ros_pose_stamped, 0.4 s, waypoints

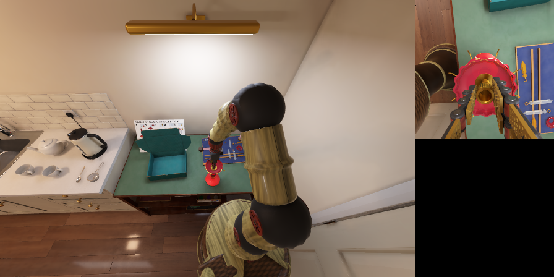R 442 -45 259, 0 1 -100, 93 -37 0, 27. Base. Camera 47 163 1080, 58 -24 -78, -38 -93 0
pose: {position: {x: 0.4417, y: -0.0448, z: 0.2593}, orientation: {x: -0.827, y: -0.562, z: -0.001, w: 0.003}}
gripper: {position: 0.0270}
base: {forward: 0.0000, left: 0.0000, turn_left: 0.000}

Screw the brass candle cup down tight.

pose: {position: {x: 0.4421, y: -0.0454, z: 0.2590}, orientation: {x: -0.990, y: -0.144, z: 0.001, w: 0.002}}
gripper: {position: 0.0002}
base: {forward: 0.0000, left: -0.0001, turn_left: 0.000}
